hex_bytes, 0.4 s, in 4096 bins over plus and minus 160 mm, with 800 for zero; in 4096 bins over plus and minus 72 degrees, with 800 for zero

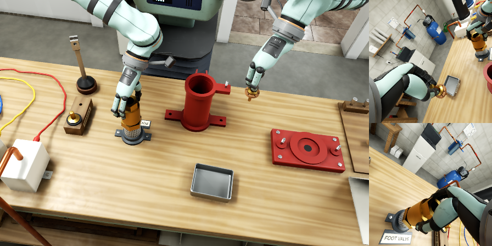R -104 662 526, 0 100 0, -53 0 -85, 57, tips 13 4 104, 18 74 106, 4 74 106. L 192 501 482, -1 100 0, 60 0 80, 6, tips 13 -30 104, 18 -49 105, 3 -47 105. Base. Camera 803, 5 81 59, 100 -7 0

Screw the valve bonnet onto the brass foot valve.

7F47FC8068017F52DD5A97FD8398008007E98008007DC7F38047FC800800800800FFF800800800800800800800800800800800800
